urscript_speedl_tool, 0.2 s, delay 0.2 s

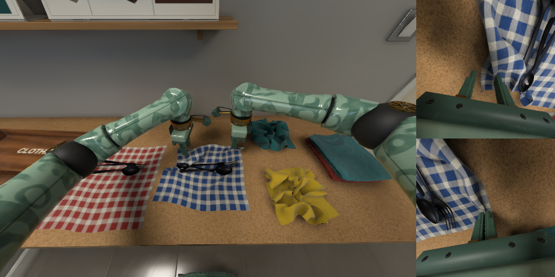R 105 416 372, -1 100 1, 13 0 99, 2. L -89 427 362, 0 100 0, -15 0 -99, 38. Base. Head 0 46. Camera 1265, 0 72 70, 100 0 0

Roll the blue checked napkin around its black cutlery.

speedl(in_tool([0.000, 0.000, 0.000, 0.00, 0.00, 0.00]), a=5) # right
rq_move(247) # right
speedl(in_tool([0.000, -0.003, 0.011, 0.00, 0.00, 0.00]), a=5) # left
rq_move(167) # left
set_base([0.000, 0.000, 0.00])
set_head([0.00, 0.00])
